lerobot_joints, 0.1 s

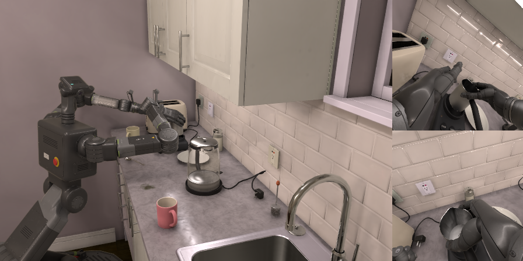R joints 98 37 -69 107 -141 98 -48, 611 -156 176, 63 37 -68, 51 -86 0, 80, tips 14 0 124, 21 95 126, 4 95 125, -13 93 122, -28 93 108. L joints 116 34 -107 98 36 -6 146, 575 -60 202, -4 -96 -29, -99 7 -9, 0, tips 64 -95 80, 23 -80 105, 5 -84 111, -13 -78 105, -32 -68 91. Torso joints 217. Base. Camera -751 -1546 800, 70 63 -33, 67 -74 0
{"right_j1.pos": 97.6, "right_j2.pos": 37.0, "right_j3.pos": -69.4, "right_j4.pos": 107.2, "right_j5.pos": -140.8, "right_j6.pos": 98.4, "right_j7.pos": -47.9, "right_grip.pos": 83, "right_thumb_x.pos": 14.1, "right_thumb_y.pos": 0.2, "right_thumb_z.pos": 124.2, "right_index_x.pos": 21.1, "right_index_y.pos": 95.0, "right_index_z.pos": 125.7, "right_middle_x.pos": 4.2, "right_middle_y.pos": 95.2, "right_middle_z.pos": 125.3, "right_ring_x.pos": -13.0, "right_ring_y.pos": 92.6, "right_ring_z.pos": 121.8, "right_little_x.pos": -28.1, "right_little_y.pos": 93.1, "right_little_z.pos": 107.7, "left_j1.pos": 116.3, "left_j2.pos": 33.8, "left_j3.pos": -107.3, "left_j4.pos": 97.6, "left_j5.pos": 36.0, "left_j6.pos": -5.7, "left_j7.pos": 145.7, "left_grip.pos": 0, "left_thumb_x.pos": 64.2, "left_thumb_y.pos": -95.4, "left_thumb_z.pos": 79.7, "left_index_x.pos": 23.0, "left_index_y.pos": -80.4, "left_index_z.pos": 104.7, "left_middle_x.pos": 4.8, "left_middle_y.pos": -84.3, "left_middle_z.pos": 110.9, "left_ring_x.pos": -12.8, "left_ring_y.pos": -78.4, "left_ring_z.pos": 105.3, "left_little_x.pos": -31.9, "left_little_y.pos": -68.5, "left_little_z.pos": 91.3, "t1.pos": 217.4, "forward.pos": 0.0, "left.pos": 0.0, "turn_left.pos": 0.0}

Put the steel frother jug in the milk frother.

{"right_j1.pos": 97.3, "right_j2.pos": 37.2, "right_j3.pos": -69.4, "right_j4.pos": 107.4, "right_j5.pos": -140.8, "right_j6.pos": 98.1, "right_j7.pos": -48.0, "right_grip.pos": 68, "right_thumb_x.pos": 14.8, "right_thumb_y.pos": 38.5, "right_thumb_z.pos": 120.5, "right_index_x.pos": 20.2, "right_index_y.pos": 76.2, "right_index_z.pos": 126.8, "right_middle_x.pos": 4.0, "right_middle_y.pos": 83.0, "right_middle_z.pos": 125.2, "right_ring_x.pos": -11.7, "right_ring_y.pos": 85.1, "right_ring_z.pos": 121.4, "right_little_x.pos": -28.1, "right_little_y.pos": 93.1, "right_little_z.pos": 107.7, "left_j1.pos": 116.3, "left_j2.pos": 33.8, "left_j3.pos": -107.3, "left_j4.pos": 97.5, "left_j5.pos": 36.0, "left_j6.pos": -5.6, "left_j7.pos": 145.7, "left_grip.pos": 0, "left_thumb_x.pos": 64.1, "left_thumb_y.pos": -95.3, "left_thumb_z.pos": 79.8, "left_index_x.pos": 23.5, "left_index_y.pos": -80.3, "left_index_z.pos": 104.8, "left_middle_x.pos": 4.9, "left_middle_y.pos": -84.6, "left_middle_z.pos": 111.0, "left_ring_x.pos": -12.8, "left_ring_y.pos": -78.5, "left_ring_z.pos": 105.4, "left_little_x.pos": -31.3, "left_little_y.pos": -68.4, "left_little_z.pos": 91.5, "t1.pos": 217.5, "forward.pos": 0.0, "left.pos": -0.1, "turn_left.pos": 0.0}
